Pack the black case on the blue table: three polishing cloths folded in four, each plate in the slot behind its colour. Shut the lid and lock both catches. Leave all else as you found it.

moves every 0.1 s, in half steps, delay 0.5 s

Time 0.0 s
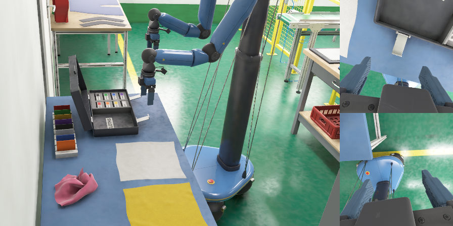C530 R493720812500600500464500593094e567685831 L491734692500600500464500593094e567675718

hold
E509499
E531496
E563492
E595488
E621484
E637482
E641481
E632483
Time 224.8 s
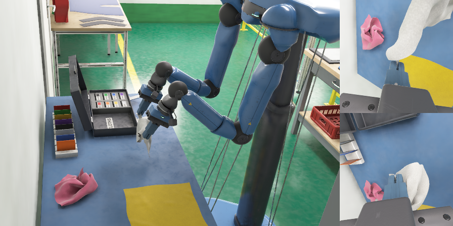C530 R483723641458590490588544519002e567709686 L492716584450586489584551519002e589709590

R457442500498500518500 L466456494497498514500
R456446502498500518500 L468456495495498513500
R465454502497500514500 L474464496495500511500
R475466502498502510500 L482472496498500508500
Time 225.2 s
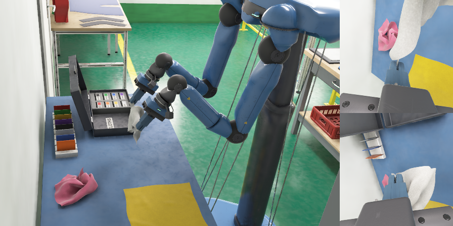C530 R474710642444582487580558518002e563708684 L485706583440579487577561517002e584708590

R485482503 L491484496
R495496503502500502500 L499496496500498502500
hold
hold
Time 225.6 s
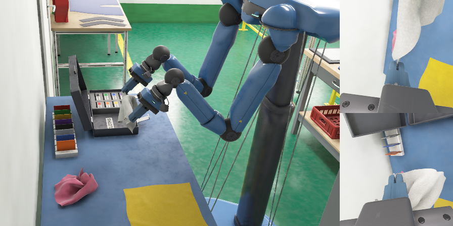C530 R465697641434573485572568516002e557706681 L477696582433573485571569516002e578707590

hold
hold
hold
hold
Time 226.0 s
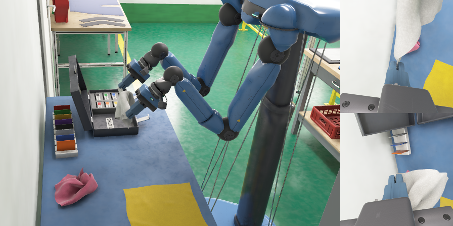C530 R462694641431571484569571516002e554705680 L475694582431570485569571516002e575706590

hold
hold
hold
hold
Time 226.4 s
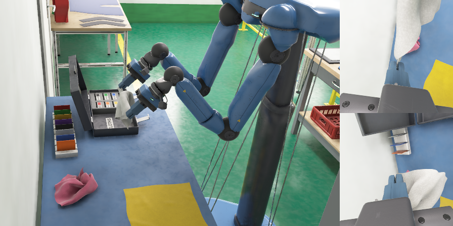C530 R462694641431571484569571516002e554705680 L475694582430570485568571516002e576706590

hold
hold
hold
R529472507 L530472505
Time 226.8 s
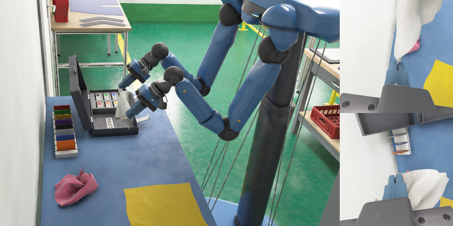C530 R462694641431571484569571516002e554705680 L475694582430570485568571516002e576706590

R557444513 L558444513
R568442516 L570442516
R555464513 L555462513
R475528494 L475528494
R389596474 L387596472
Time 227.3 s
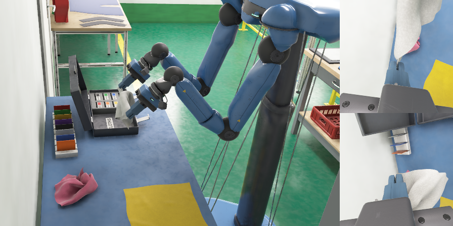C530 R463693641431571484569570516002e554705680 L476693582431570485569571516002e576706590

R355622469 L356622465
R447546490 L448546486
R576440517 L576440516
R650378534 L652378533
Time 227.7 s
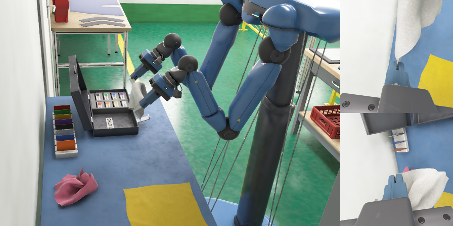C530 R474683644431570484568571515002e555705679 L487683585430570485568572516002e576706591

R589434523 L592434519
R457544490 L457544490
R360618468 L358618467
R386592476 L385592472
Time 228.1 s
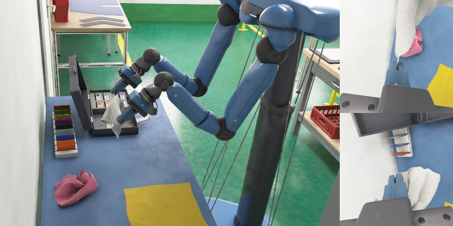C530 R456698640432572485570570516002e552705680 L469698581431571485569570516002e573705590

R513488505 L514486501
R627396529 L627396527
R638394532 L639394530
R521492505 L524494503
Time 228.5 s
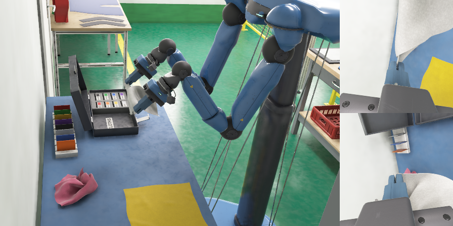C530 R465692642430570484568571516002e555705680 L478692583430570484568572516002e576706591

R393592475 L393592475
R340632465 L340628463
R388592476 L389590473
R470528495 L471528491
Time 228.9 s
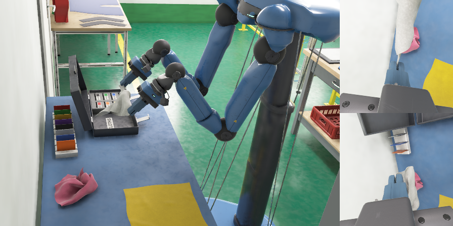C530 R468687642431571484569571516002e554705680 L481687583430570485568571516002e575706591

R551466512 L551466510
R592434521 L592432519
R574444517 L576446516
R533474508 L534474506
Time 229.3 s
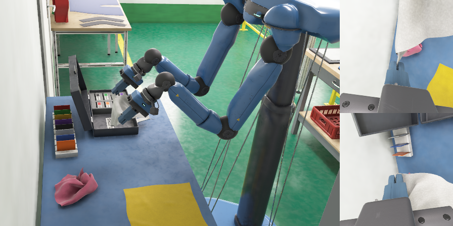C530 R451703639432571485570570516002e552704680 L464703580431571484569570516002e573705590

R500498502 L500498500
R488506499
hold
L508496500
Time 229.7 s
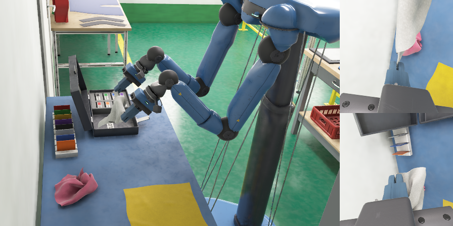C530 R460696641431570484569571515002e553705680 L473695582430570484568572516002e574706590

hold
hold
hold
hold
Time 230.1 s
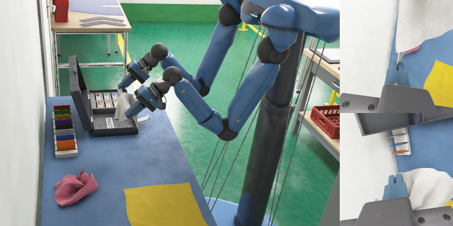C530 R461695641432571484569570516002e554705680 L474694582431571485569571516002e575706590

hold
hold
hold
hold
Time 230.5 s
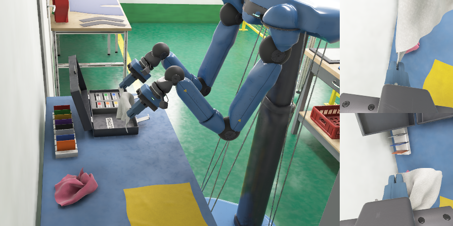C530 R463693641431571484569571516002e554705680 L476693582430570484568571516002e576706590

hold
hold
hold
hold
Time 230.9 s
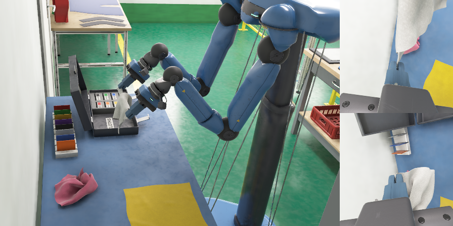C530 R462694641431571484569570516002e554705680 L475694582431570485569571516002e575706590

hold
hold
hold
hold
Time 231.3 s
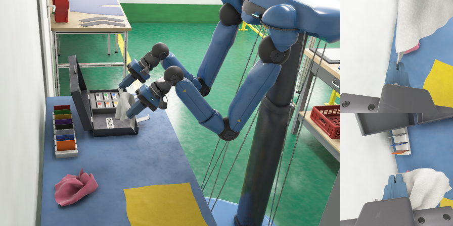C530 R462694641431571484569570516002e554705680 L475694582431570485569571516002e576706590

hold
hold
hold
hold
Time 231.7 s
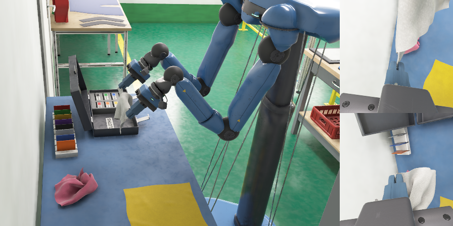C530 R462694641431571484569570516002e554705680 L475694582431570485569571516002e575706590

hold
hold
hold
hold
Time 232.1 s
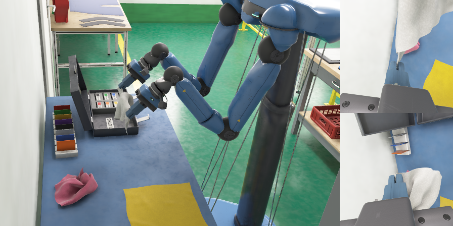C530 R462694641431571484569570516002e554705680 L475694582431570485569571516002e575706590

hold
hold
hold
hold
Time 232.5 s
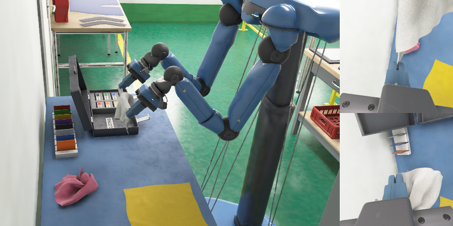C530 R462694641431571484569570516002e554705680 L475694582431570485569571516002e575706590

R516506504 L516506502
R533514508500502498500 L534514506500500498500
R548520513 L549520511
R560524516500500498500 L561524512501500496500
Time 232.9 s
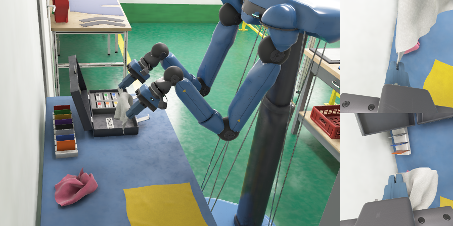C530 R462694641431571484569570516002e554705680 L475694582431570485569571516002e575706590

R566526517501500496500 L567526513
R566528517501500496500 L567528513501500496500
R564528515501500496500 L565528513
R562528516 L565528513499500496500
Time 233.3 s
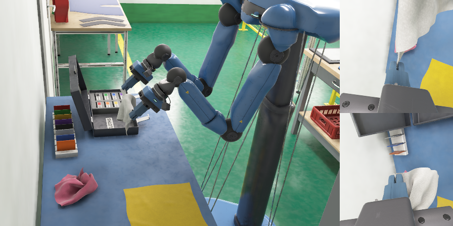C530 R468697642432572485570570515002e560707683 L481696583431571485569570516002e582708591

R562530516503502497500 L563530512499500496500
R562534516503502495500 L563534512501500494500
R560538514501500494500 L561538512501500494500
R558540513501500494500 L558540513501500496500
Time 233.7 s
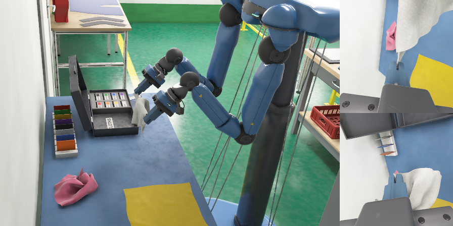C530 R481702645433573485571568516002e570710688 L494702586433572485571569516002e593710591

R558542515 L557544511501500494500
R556542515501500496500 L557544511501500494500
R556544515501500494500 L558542513501498494500
R550544514502500492500 L553542512501498494500
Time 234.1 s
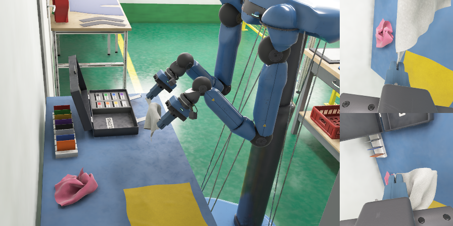C530 R495709648436575486573566516002e582710696 L508708589435575486573566516002e609710589

R519548504503500488500 L520548503503500488500
R486554497504500482500 L485554494504500482500
R464558494504502481500 L465558490505500479500
R457558492505502479500 L459558491505500479500
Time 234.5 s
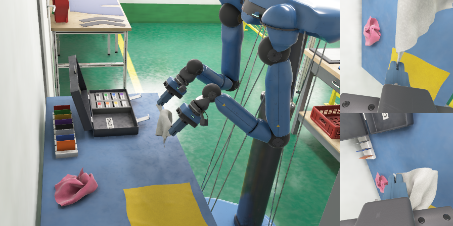C530 R507718651438577486576563517002e594709708 L520718592438577486575564517002e625708586

R455554492505500479500 L455554490504500481500
R455548492504500481500 L455548490504500481500
R455544490506500481500 L456544488504500481500
R451542489506500481500 L452542487503500480500
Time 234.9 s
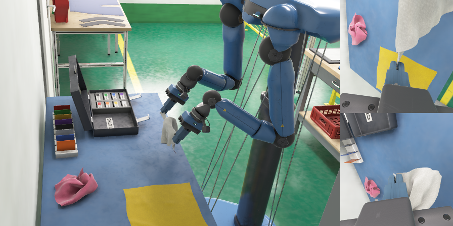C530 R509729652446583487581555518002e597708710 L522729593445583488581556519002e629707585

R449544490504500482500 L450544486503500480500
R449544490504500482500 L449544488504500481500
R451544491504500482500 L451544489504500482500
R453544491504500482500 L452544487504500482500
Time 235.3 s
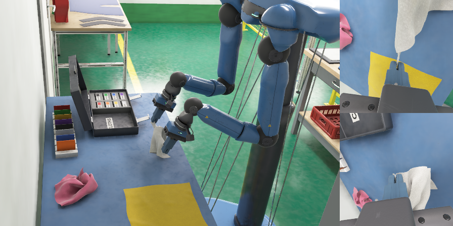C530 R499740649460591491589541519002e587710700 L512740590459591491588542520002e615710589

R453546489504500482500 L454544487504500482500
R453546489504500482500 L454544487504500484500
R453544491504500482500 L453544489504500484500
R453542491504500484500 L453542489504500484500
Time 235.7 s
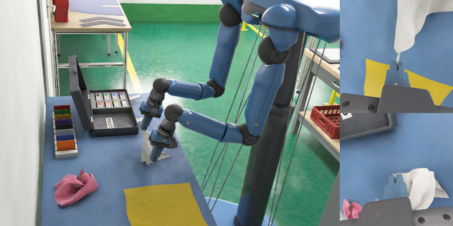C530 R488750647473596494594528521002e574710691 L501750588472596494594528521002e598710590

R461536493503500486500 L461534491503500486500
R472526496504500491500 L473526492502500490500
R486512497 L487512495
R498502500
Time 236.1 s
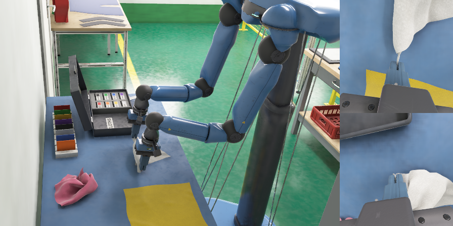C530 R478760645486599496597514521002e559707684 L490760585485599497596515521002e581708589

R502500502500500500500
R502500502 L502500500
hold
hold
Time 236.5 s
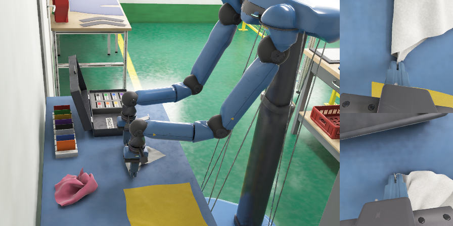C530 R470767643495600499597505522002e545702678 L482767584494600499597506522002e566702588

hold
hold
hold
L502498498500500498529
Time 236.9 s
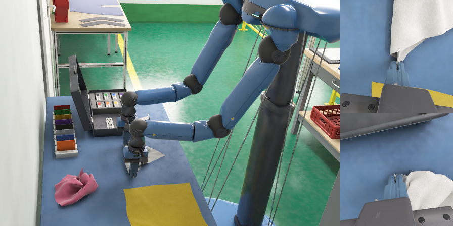C530 R470767643495600499597505522002e544701678 L483767584494600499597506522002e566702588

hold
hold
hold
hold
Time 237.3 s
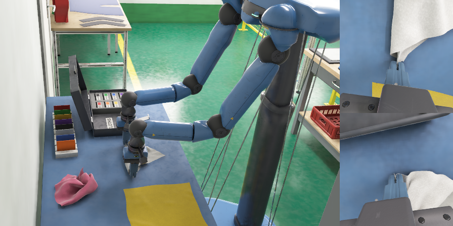C530 R470767643495600499597505522002e544701678 L482767584494600499597506522002e566702588

hold
hold
hold
L500492498
